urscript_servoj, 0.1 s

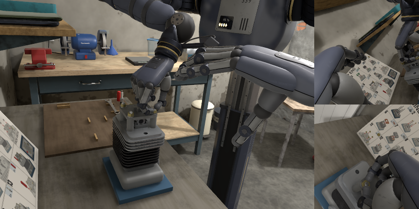R joints 92 19 -109 113 47 -77 104, 491 -3 1056, -1 1 -100, 100 1 -1, 1, tips 18 35 105, 19 59 107, 7 44 64, -10 41 57, -22 41 52. L joints 51 36 -27 64 120 -87 -74, 593 196 1166, 3 -65 -76, -4 76 -65, 96, tips 15 12 123, 21 -106 124, 4 -107 125, -13 -107 121, -28 -103 103. Torso joints 840. Base. Camera 895 335 1286, -72 -58 -36, -65 76 7
servoj([1.6126, 0.3383, -1.9036, 1.9672, 0.8267, -1.3499, 1.8110]) # right
rq_move(251) # right
set_thumb([0.018, 0.035, 0.105]) # right
set_index([0.019, 0.059, 0.107]) # right
set_middle([0.007, 0.044, 0.064]) # right
set_ring([-0.010, 0.041, 0.057]) # right
set_little([-0.022, 0.041, 0.052]) # right
servoj([0.8956, 0.6196, -0.4644, 1.1088, 2.0961, -1.5156, -1.2971]) # left
rq_move(0) # left
set_thumb([0.015, 0.012, 0.123]) # left
set_index([0.021, -0.106, 0.124]) # left
set_middle([0.004, -0.107, 0.125]) # left
set_ring([-0.013, -0.107, 0.121]) # left
set_little([-0.028, -0.103, 0.103]) # left
set_torso([0.840])
set_base([0.000, 0.000, 0.0000])

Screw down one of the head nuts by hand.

servoj([1.5478, 0.2047, -1.8353, 1.8495, 0.9293, -1.6682, 2.1511]) # right
rq_move(255) # right
set_thumb([0.018, 0.041, 0.103]) # right
set_index([0.020, 0.051, 0.103]) # right
set_ring([-0.011, 0.042, 0.056]) # right
set_little([-0.022, 0.042, 0.051]) # right
servoj([0.8954, 0.6172, -0.4658, 1.1055, 2.0943, -1.5150, -1.3000]) # left
set_thumb([0.016, 0.012, 0.123]) # left
set_middle([0.004, -0.106, 0.125]) # left
set_little([-0.028, -0.105, 0.103]) # left
set_torso([0.841])
set_base([0.000, 0.000, 0.0003])
